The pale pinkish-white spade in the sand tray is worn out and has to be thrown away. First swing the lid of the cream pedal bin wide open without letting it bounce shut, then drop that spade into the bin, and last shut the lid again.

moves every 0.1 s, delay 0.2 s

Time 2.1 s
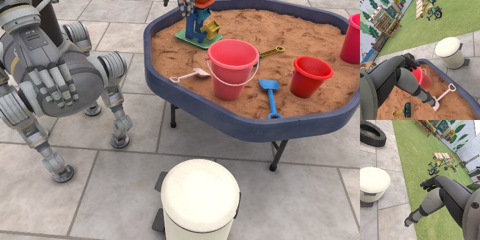C547 R442587353500600500564500424081t513490603i518589604m503590605r489590602l476588586e372502329 L495600465500600500435500576081t513510603i518411604m503411605r489410602l476412586e442544550

hold
Lt504497501i501497499m500499500
Lt524483502i503488495m500491499r499497499
Lt545455492i507476485m501476492r497486494l496496497
Lt543430475i509471477m501468486r494476487l490490492
Lt525436469i508479481m501472483r493472481l488485486
Lt502457477m501482485l488487486
Li502494493m501490489r497489488l491493490
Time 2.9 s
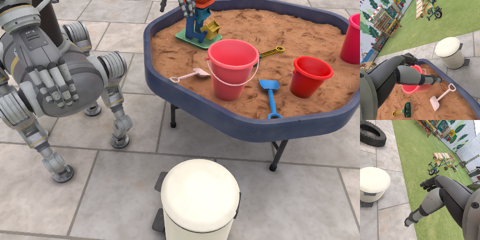C547 R442587353500600500564500424081t513490603i518589604m503590605r489590602l476588586e372502329 L495600465500600500435500576071t557472598i524390593m504388599r487397597l473410584e442544550

Lt495492497i501495494l494497494
Lt497495497m500497497r499497496
L498504496499500501500
L495511489498499502500
L491521480496497503500
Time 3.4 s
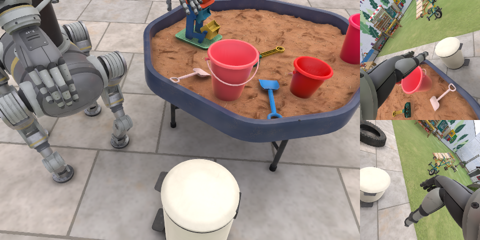C547 R442587353500600500564500424081t513490603i518589604m503590605r489590602l476588586e372502329 L495600465500600500435500576043t559428575i529378579m505368582r481377580l460398572e442544550

L487532471493495505500
L485539465490494507500
L484542462489494509500
L483543462488493510500
L483544462487492511500
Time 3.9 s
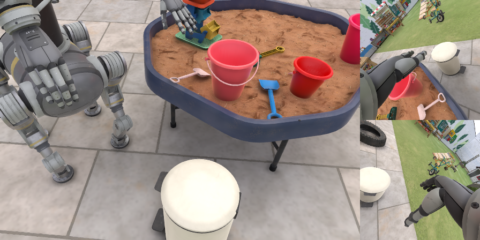C547 R442587353500600500564500424081t513490603i518589604m503590605r489590602l476588586e372502329 L490613452492599489430502572041t558426573i529377578m505368582r481376579l459398572e439559542

L483545462487492512500
L483545462487492513500
L483545463487492514500
L483545463487493514500
L483545463488493514500
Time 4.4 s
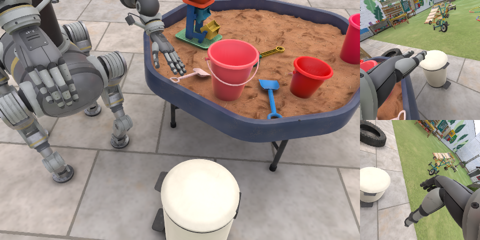C547 R442587353500600500564500424081t513490603i518589604m503590605r489590602l476588586e372502329 L480637430474590464420502560041t558426573i529377578m505368582r481376579l459398572e432578524

L483545462489493514500
L485541466490495512500
L488534473493496509500
L489529477495496508500
L488528476495497508500
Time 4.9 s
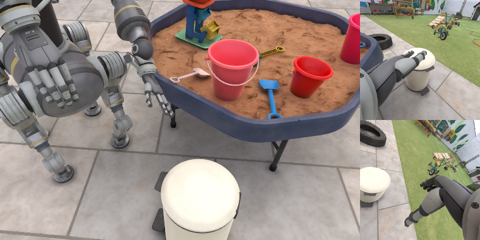C547 R442587353500600500564500424081t513490603i518589604m503590605r489590602l476588586e372502329 L470661408459570442414492551041t558426573i529377578m505368582r481376579l459398572e442588507

L489532475495497508500e542503453
L489535475495497508500e522505442
L489528477496499506500
L495520483
L498512492500500501500
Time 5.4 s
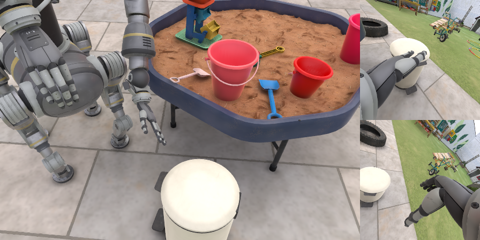C547 R442587353500600500564500424081t513490603i518589604m503590605r489590602l476588586e372503329 L463678394454557432413484546041t558426573i529377578m505368582r481376579l459398572e461590484

hold
hold
hold
L500501500
hold
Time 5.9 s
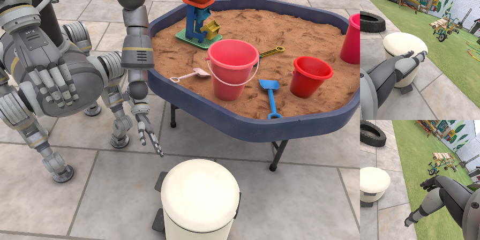C547 R442587353500600500564500424081t513490603i518589604m503590605r489590602l476588586e372502329 L462683389452554431413483546041t558426573i529377578m505368582r481376579l459398572e460591472

R500504500e496511497 L498504501
R500513501501500501500e489539492 L496512504501500501500e501510502
R499522501e484563487 L495521505502500501500e504519505
R500524499501500501500e484569488 L498524502e506524506
R501518499e487564491 L502519498e507524507
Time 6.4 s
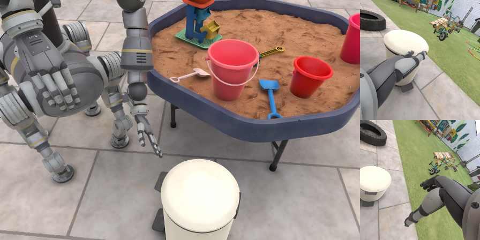C547 R442591353499600501564502424081t513490603i518589604m503590605r489590602l476588586e370510327 L461687391452555432413481546041t558426573i529377578m505368582r481376579l459398572e460593471

R500509500499500499500e488553496 L505509495498500499500e507517505
R500500499498500498500e489536502 L506500494e505507502
R500496499e493516503 L504496496
hold
L498502501500500500500
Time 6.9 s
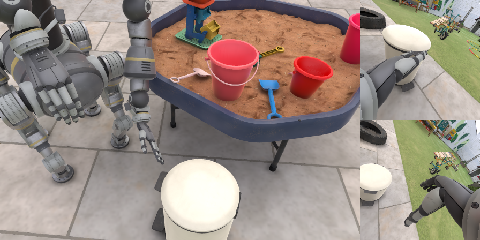C547 R442597352500600500565500424081t513490603i518589604m503590605r489590602l476588586e363541323 L462693389452555431413482546041t558426573i529377578m505368582r481376579l459398572e463603474

hold
L500501500
L502504496
L503508490
L504509486
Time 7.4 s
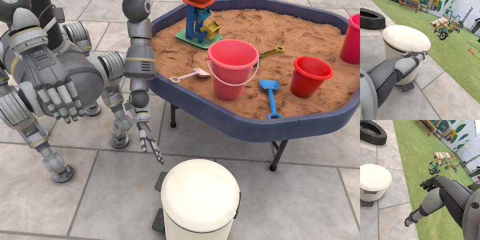C547 R442597353500600500565500424081t513490603i518589604m503590605r489590602l476588586e362542324 L462693389452555431413483546041t558426573i529377578m505368582r481376579l459398572e463602474

L505509486
L505508488
L504506490
L502501493
L501498496
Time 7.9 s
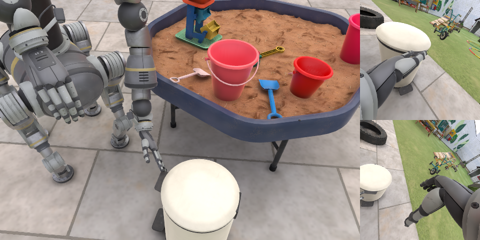C547 R442597353500600500565500424081t513490603i518589604m503590605r489590602l476588586e362542324 L465698382452554431413483546041t558426573i529377578m505368582r481376579l459398572e462603460

L499495499501499500500
R500500500 L499492498502498501500
L500488497503497501500
L499485496503496501500
L500484497503496501500m503500499
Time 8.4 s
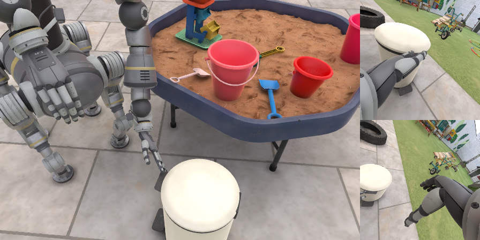C547 R442597353500600500565500424081t513490603i518589604m503590605r489590602l476588586e362542324 L465695380453556431412481544041t558426573i529377578m503368582r481376579l459398572e462603461

L499484495503497502500
L499484492503498502500
L501483494502498502500m504499499
L504480497502497502500m504501501
L505479498503496503500m505501501
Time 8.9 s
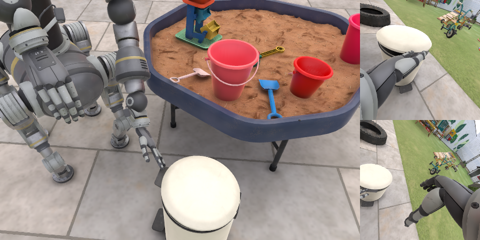C547 R442597353500600500565500424081t513490603i518589604m503590605r489590602l476588586e362542324 L465687377455558432411474537042t558426573i529377578m502368581r481376579l459398572e451605473

L505479497504496504500e463497491
L506475495504496505500m504500501e475497493
L511463492505495508500m503499500e483498495
L516455490505493511500e495499497
L521453488504492512500e511501499
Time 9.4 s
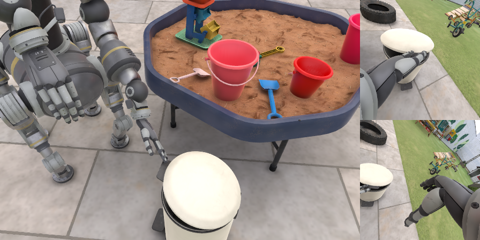C547 R442597353500600500565500424081t513490603i518589604m503590605r489590602l476588586e362542324 L468674376455558432411464528041t558426573i529377578m505368582r481376579l459398571e429605470

L523454488503493513500e526503501
L526456487502493514500e537504501
L529458486501492514500m502499498e544502499
L531461486500492515500e550499497
L533463486500491516500m501498497e554496496
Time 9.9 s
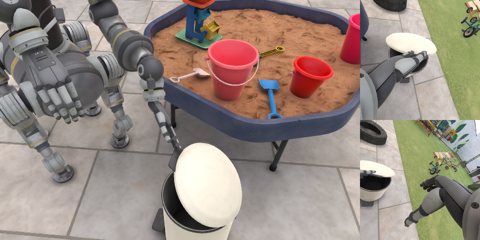C547 R442597353500600500565500424081t513490603i518589604m503590605r489590602l476588586e362542324 L480649369451551429420441512041t558426573i529377578m506369583r481376579l459398571e436605470

L536466486500491516500e555492494
L538468486499490516500e550488489
L541470486499489516500m501497496e538488482
L542474486499489517500m501497495
L544477486499489517500m501498496
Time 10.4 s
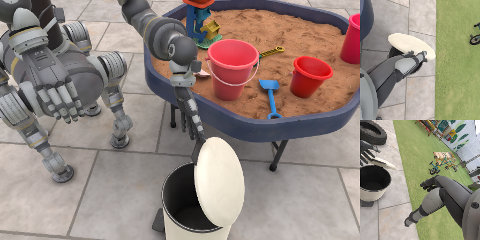C547 R442597353500600500565500424081t513490603i518589604m503590605r489590602l476588586e362542324 L500629361452536420440420499041t558426573i529377578m505369583r481376579l459398571e464602466

L545479487499489517500m501499497
L546482487499489518500m501498496
L546486488499489517500
L545489489499490516500m501498495
L541492491498491515500m501498495
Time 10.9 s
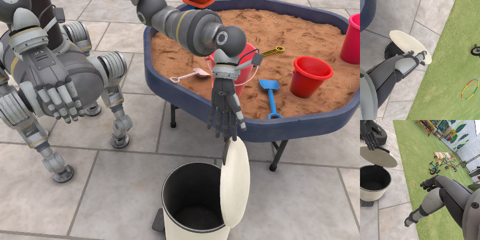C547 R442597353500600500565500424081t513490603i518589604m503590605r489590602l476588586e362542324 L525617354461519410472404492042t558426573i529377578m505368582r481376579l459397571e479595451

L535495493498492512500m501498494
L529498494499494510500m501497494
L525499496499495508500m500499496
L521499497498497507500m500501502
L519500498498498506500m499503506
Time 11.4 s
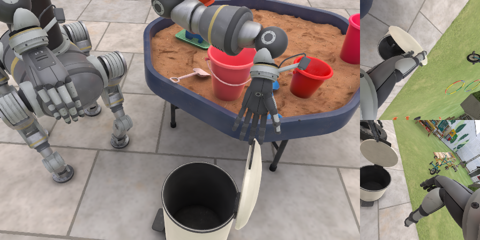C547 R442597353500600500565500424081t513490603i518589604m503590605r489590602l476588586e362542324 L544613349471508405498400492043t558426573i529377578m506366577r481376579l459397570e492581438

L515499499498498504500
L507498501
L501494505
L501488511
L504482515
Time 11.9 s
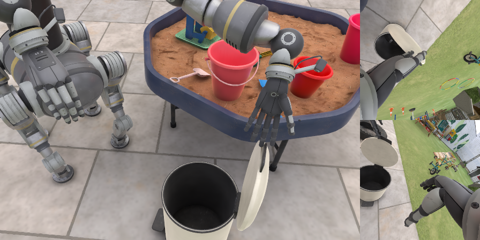C547 R442597353500600500565500424081t513490603i518589604m503590605r489590602l476588586e362542324 L552612349473503404505400496041t558426573i529377578m505368582r481376579l459397570e499570432

L506478517
L505480515
L502489508
hold
hold
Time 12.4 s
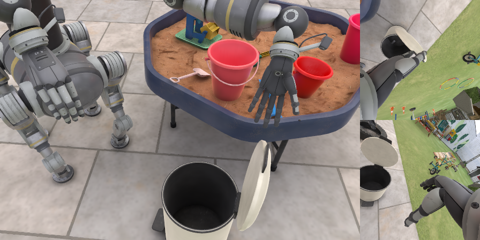C547 R442597353500600500565500424081t513490603i518589604m503590605r489590602l476588586e362542324 L554602356474503404505400495041t558426573i529377578m505368582r481376579l459397570e498575439

hold
Lt501501501i500501501
Lt507513507i497506508m500504504r500501501
Lt501537522i494515515m499512512r502507508l502501502
Lt478562531i491527522m499529520r505517515l507505507
Lt454567524i492527518m499534518r507522517l511511512
Lt455551511i495518510m499527511r506522513l514513513
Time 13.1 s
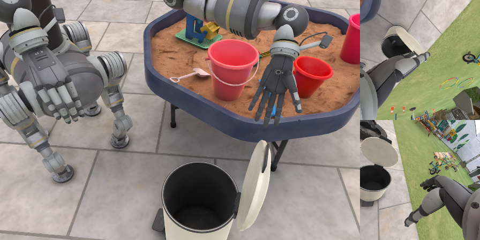C547 R442597353500600500565500424081t513490603i518589604m503590605r489590602l476588586e362542324 L554602357473503404505400496049t563439581i526383586m505373587r481379582l459397570e498576440

Lt474528500m500516504r504514507l511510508
Lt492513497m500507501r502510504l507506504
Lt495506498r501506502
L498500503500500499500t495496500i500503501m500504500r500507501l501502502
L490500510500500496500t496491501i500506501m500506500r500508500l500504503
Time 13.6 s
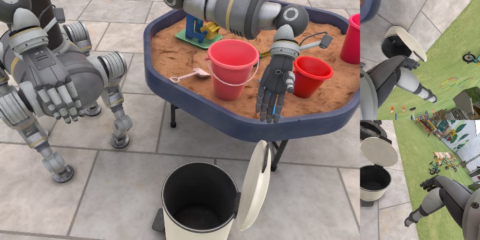C547 R442597353500600500565500424081t513490603i518589604m503590605r489590602l476588586e362542324 L554602357473503404505400496081t518508604i518410604m504410605r489406601l475412585e498576440

L481503519500500491500t498488501i500509501m500509500r500510500l500507504
L470512529502501485500t499489500i500510500m500510500r500510500l501508504
L463519536504501479500t500489500i500510500m500511500r500511500l501508504
L460523541505502474500t500490500i500510500m500511500r500511500l501509503
L459523544506504471500t500496500i500511500m500511500r500511500l500510502
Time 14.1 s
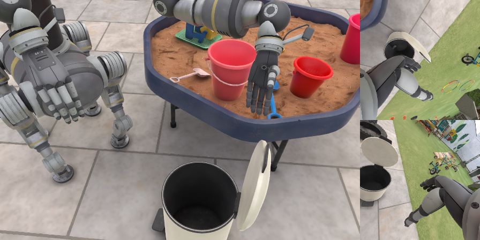C547 R442597353500600500565500424081t513490603i518589604m503590605r489590602l476588586e362542324 L546605365474508404492401494066t513498605i518420605m504419605r489419602l476418589e490587450

L460522547507506468500t500496500i500505500m500505500r500505500e457517565
L462521548507507467500t500497500i500505500m500505500r500505500e457508566
L464520548508509467500i500503500m500504500r500503500l500503500
L467519548509511468500t500499500i500502500m500501500
L470518549509512468500t501490498i500506499m500503499
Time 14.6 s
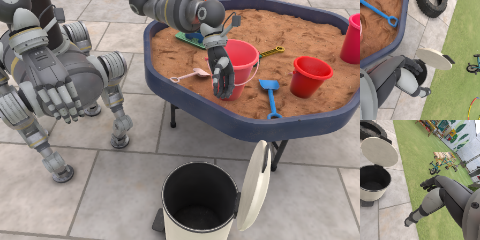C547 R442597353500600500565500424081t513490603i518589604m503590605r489590602l476588586e362542324 L525618389479534408439422485044t513489605i518433605m504432605r490432602l477431592e466600484

L472517550510513469500t500499500i500501500m500501500l500500499
L475517550511515470500m500501500
L478518551511517471500l500500499
L480519553512518472500e482463547
L482519555512519473500l500500501
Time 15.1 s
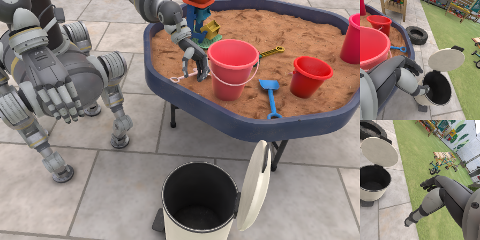C547 R442597353500600500565500424081t513490603i518589604m503590605r489590602l476588586e362542324 L509629417487561422404474495036t513484604i518437605m504436605r490434602l477433591e445591514

L487521557513520475500
L493523559513520476500
L499525559513520478500l500501500
L505527557513519481500
L513530551512518485500
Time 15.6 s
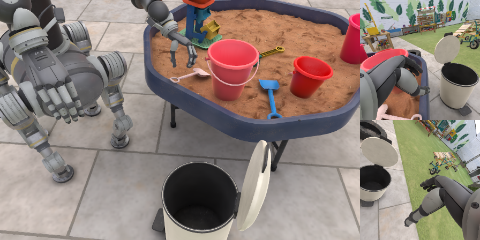C547 R442597353500600500565500424081t513490603i518589604m503590605r489590602l476588586e362542324 L501641449498582443407520531038t513486605i518436605m504435605r490434602l477433592e438572535

L517530543510515488500
L515526528506509492500
L510519513503504496500
L506510504
L502503501
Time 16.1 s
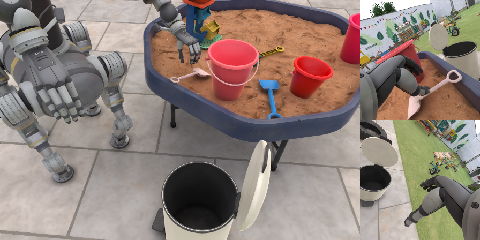C547 R442597353500600500565500424081t513490603i518589604m503590605r489590602l476588586e362542324 L507656474507591459429534562038t513486605i518436605m504435605r490434602l477433592e446568537

hold
hold
L500508498t500497500i500503500m500502500r500503500l500502500
L500517496500501500500t500494500i500505500m500505500r500505500l500504500
L500524494i500505500r500505500l500504500
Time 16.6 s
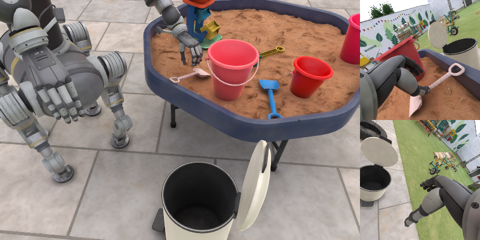C547 R442597353500600500565500424081t513490603i518589604m503590605r489590602l476588586e362542324 L509659475508591460430534563038t513486605i518436605m504435605r490435602l477434592e447569536

L500527493i500502500m500501500r500506500l500505500
L500523494t501487497i500506499m500503499r500507500l500507500
L500516496t500498500i500503500m500503500r500502500l500502500
L500508499t500496500i500505500m500505500r500503500l500503500
Lt499500501i500504500m500504500r500505500l500505500
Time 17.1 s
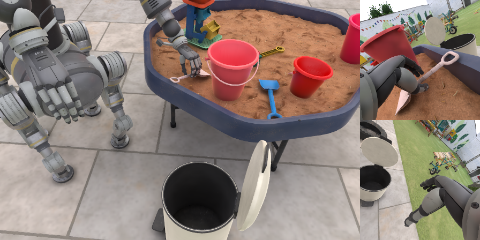C547 R442597353500600500565500424081t513490603i518589604m503590605r489590602l476588586e362542324 L509672472507591460430534563022t513476604i518443605m504440605r490443602l477441592e449578529

Lt500497500i500505500m500505500
Lt500496500i500505500m500505500r500505500l500506500
Lt500496500i500504500m500504500r500505500l500506500
Lt500496500i500505500m500505500r500505500l500506500
Lt500496500i500505500m500505500r500506500l501506500
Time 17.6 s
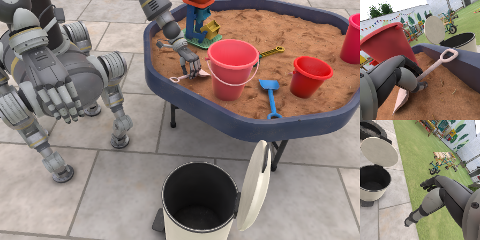C547 R442597353500600500565500424081t513490603i518589604m503590605r489590602l476588586e362542324 L508673472507591460430534563012t513473604i518449605m504448605r490449602l476448592e449580528

Lt500496500i500505500m500505500r500506500l501506500
Li500505500m500505500l501501500
Lt500501500i500504500m500505500
Lt500494499i500503499m500501500r500502499l500502499
Lt501483493i499508496m500502498r500503499l500502499
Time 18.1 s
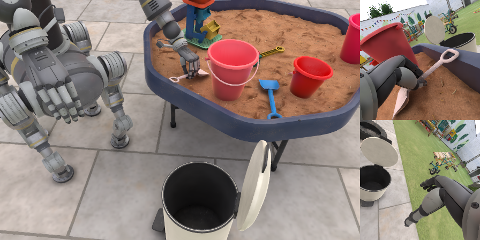C547 R442597353500600500565500424081t513490603i518589604m503590605r489590602l476588586e362542324 L509673472507591460430534563003t513470605i518455606m504455605r489456603l477454592e449580528

L500499500t503472487i498513493m500504496r501504498
L500491501500499501500t503471485i498515492m500505496r501504498l501502500
L498481501500498501500t503476487i500516492m500504498r501504498l501502499
L493471490500495502500t503478489i502517492m500503499r500502499
L489465476500492504500i499517492l500503499
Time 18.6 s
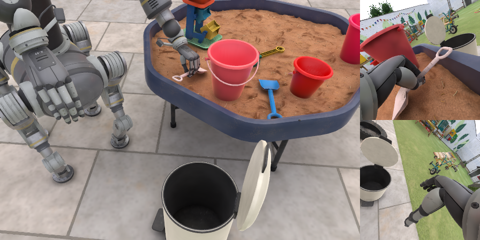C547 R442597353500600500565500424081t513490603i518589604m503590605r489590602l476588586e362542324 L509670473507591460429533563000t513463603i516456605m504459602r490460601l477455592e449579529

L486465461499488506500l500501500
L486468451498484507500
L487473443498483507500l500502500
L490479439498482508500r500501500e474532468
L495486438498481509500l500503499e478539455
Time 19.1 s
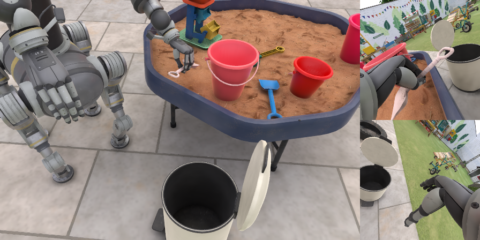C547 R442597353500600500565500424081t513490603i518589604m503590605r489590602l476588586e362542324 L502652454507591460415526545000t513464603i518456605m503459603r490460601l477455592e439574533

L498491437497481510500e481542443
L501497436494481512500e497538443
L504501436492482514500e518530450
L508506438491484515500e533524454
L510510439491486515500e541518455
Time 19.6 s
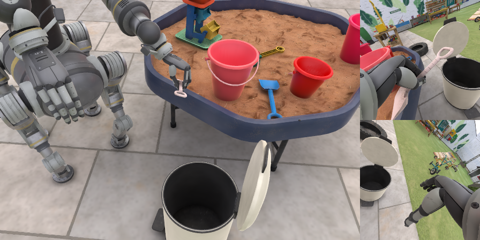C547 R442597353500600500565500424081t513490603i518589604m503590605r489590602l476588586e362542324 L500647419504589455401509510000t514464603i518456605m503460602r490461601l477457591e429595508

L512515440491488514500e543513455
L514518441490490513500e541509454
L515522443490494511500e541503455
L517525444490499508500e538499454
L517528446491501506500e534494450
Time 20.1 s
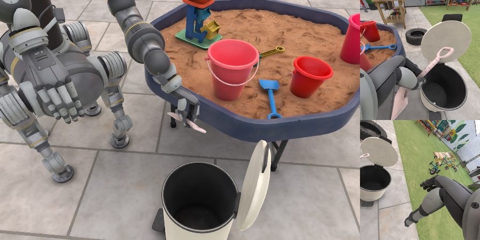C547 R442597353500600500565500424081t513490603i518589604m503590605r489590602l476588586e362542324 L506654385493579439402483488000t514464603i518456605m503460602r490461601l477457591e449604482

L516532449492501505500e526492445
L514532460493501503500e515490446
L509532471495501503500e508488449
L506528480497500502500t501478489i498518491l501502499e505486453
L502526491e503486460
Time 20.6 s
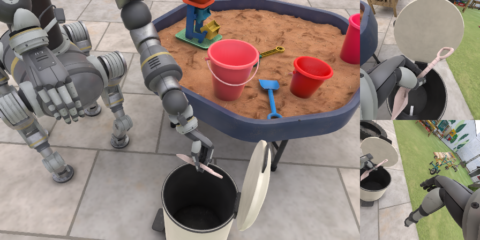C547 R442597353500600500565500424081t513490603i518589604m503590605r489590602l476588586e362542324 L515670358486568428404472492000t514464603i518456605m503460602r490461601l477457591e465601454

L499520499500500500500
L498509501
hold
L500501501
hold
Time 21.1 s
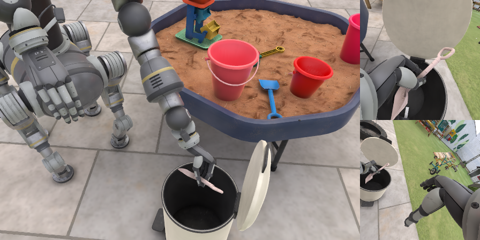C547 R442597353500600500565500424081t513490603i518589604m503590605r489590602l476588586e362542324 L515679354485566426405471493000t514464603i518457605m503460602r490461601l477456591e467595436

hold
Lt500489495i499509496l500501500
Lt500499500i500501500m500501500l500500501
Lt500501500i500499500m500499500r500499500l500499500
Ll500499500
Lt500500499i500499499m500498500r500498500l500498500
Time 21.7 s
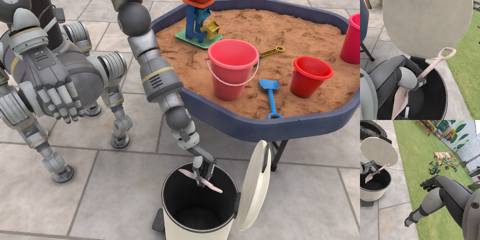C547 R442597353500600500565500424081t513490603i518589604m503590605r489590602l476588586e362542324 L515680354485566427405471493000t514466604i519456605m503460603r490461601l477456592e467595436

Lm500498500r500498500l500498500
Lt500504500i500494500m500494501r500494500l500496500
Lt499510501i500490501m500489502r500488501l500492500
Lt499512501i499489501m500487502r500485501l500489500
Lt499508501m500490502l500493500
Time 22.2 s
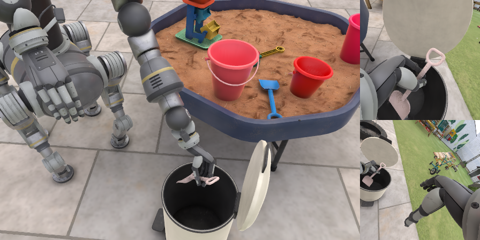C547 R442597353500600500565500424081t513490603i518589604m503590605r489590602l476588586e362542324 L515680354485566427405471493002t514468603i519452605m503455603r489456601l477452592e467595436

Li499496500m500494501r500493500l500493500
Lt500502501
Lt500501500
Lm500499500
hold
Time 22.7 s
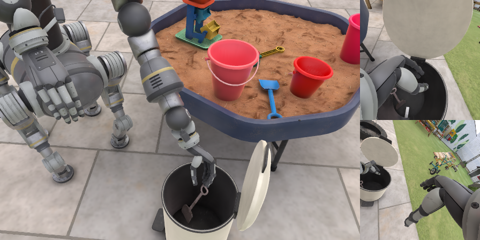C547 R442597353500600500565500424081t513490603i518589604m503590605r489590602l476588586e362542324 L515680354485566427405471493024t513479605i518443605m503443605r489442602l477441592e467595436

hold
hold
L501490500t500504500i500497500m500497500r500497500l500497500
L502477500499499501500t500507500i500493500m500493500r500493500l500493500
L504462500497495508500t500510500i500490500m500490500r500490500l500491500
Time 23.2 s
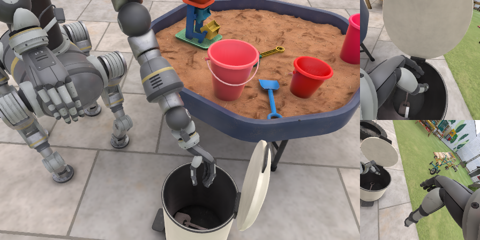C547 R442597353500600500565500424081t513490603i518589604m503590605r489590602l476588586e362542324 L515679354485566427405471493024t513479604i518442605m503442605r489442602l477440592e467595436

R500500500 L509451499494491515500t500510500i500490500m500490500r500490500l500492500
L517446501491489522500i500493500l500495500
L524446502489488526500l500496500e527493520
L527448503489488528500
L528450504490489530500
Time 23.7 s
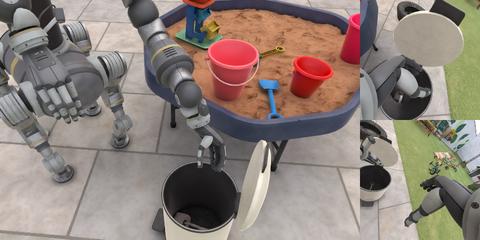C547 R442597353500600500565500424081t513490603i518589604m503590605r489590602l476588586e362542324 L521655354481554418417446484048t513491604i518430605m503430605r489430602l477429592e471598452

L528451503490490531500
L528452502490492532500
L529451502491494532500
L530450501491495531500
L531452499492497528500
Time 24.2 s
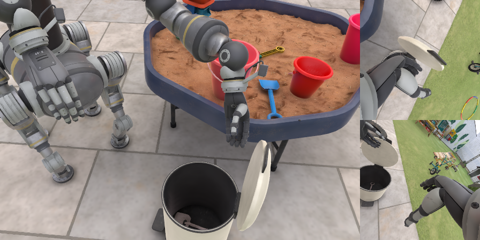C547 R442597353500600500565500424081t513490603i518589604m503590605r489590602l476588586e362542324 L536627356475524406464408486050t513492604i518430605m503430605r489429602l477427592e485592455

L531457497494499524500
L526468496496500515500
L518482495499500507500
L510493497500500503500
hold
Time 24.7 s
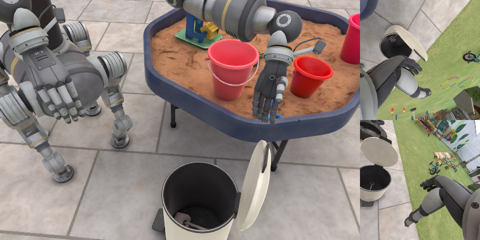C547 R442597353500600500565500424081t513490603i518589604m503590605r489590602l476588586e362542324 L552604355473502404505400496050t513492604i518430605m503430605r489429602l477427592e499577444

L500500500
hold
hold
Lt508495501i501491499m500496501r500499500
Lt532477496i504477496m500479501r499490500l498497499
Lt544456483i508461485m501462496r496470495l493489496
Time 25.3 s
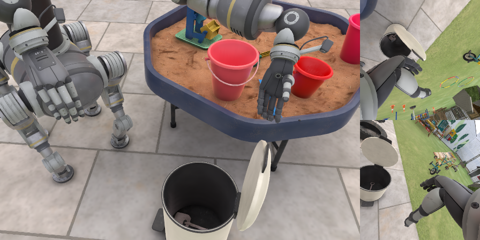C547 R442597353500600500565500424081t513490603i518589604m503590605r489590602l476588586e362542324 L553603354473502404507400496050t513492604i518430605m503430605r489429602l477427592e502573441

Lt537445470i509463480m501451483r494460488l486477486
Lt516454471i507471478m501463481r493460478l484474479
Li504484485m501479484r495477483l488482483
Lt498490493m501489488r497487487
Lt497496498l497495493
